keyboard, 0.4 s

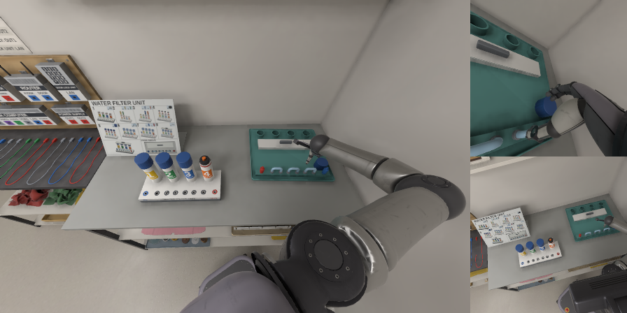R 369 596 465, -1 100 0, 73 1 69, 68, tips 13 -1 104, 20 79 106, 5 80 105, -8 34 55. Base. Head -31 52. Camera 703, 0 78 62, 100 0 0

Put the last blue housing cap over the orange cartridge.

> d57 f24 w7 e3
